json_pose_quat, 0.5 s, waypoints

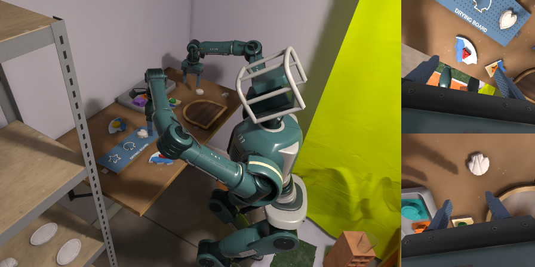R 449 -507 921, 1 0 -100, -99 15 -1, 67. L 461 20 1022, 0 0 -100, 0 -100 0, 110. Base. Camera 128 907 1765, 13 -76 -64, -97 -23 7
{"right": {"position": [0.449, -0.507, 0.921], "rotation": [0.005, -0.651, 0.759, -0.003], "gripper": 0.067}, "left": {"position": [0.461, 0.020, 1.022], "rotation": [0.001, -1.000, 0.000, 0.002], "gripper": 0.110}, "base": [0.000, 0.000, 0.000]}

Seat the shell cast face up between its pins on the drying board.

{"right": {"position": [0.449, -0.506, 0.921], "rotation": [0.004, -0.652, 0.759, -0.004]}, "left": {"position": [0.461, 0.021, 1.021], "rotation": [0.000, -1.000, 0.000, 0.000]}, "base": [0.004, -0.015, -0.067]}
